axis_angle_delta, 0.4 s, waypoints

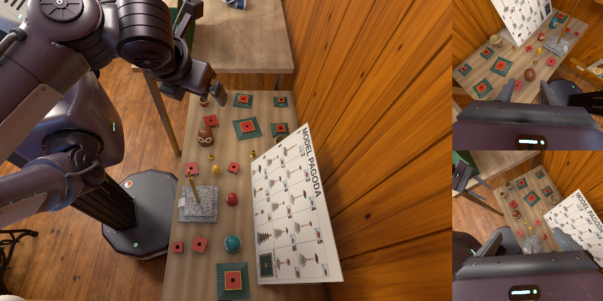R 382 -183 468, 30 35 -89, 73 -68 -2, 110. L 384 115 278, 24 -61 -76, -96 -27 -8, 54. Base. Camera 330 -548 819, 16 50 -85, 95 -31 -1

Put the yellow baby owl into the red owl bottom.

right position: 0.1 0.4 0.0; rotation: 0.66 -0.71 -0.24 0.4
left position: 0.1 0.2 0.0
base: -0.4 -1.3 -2.5
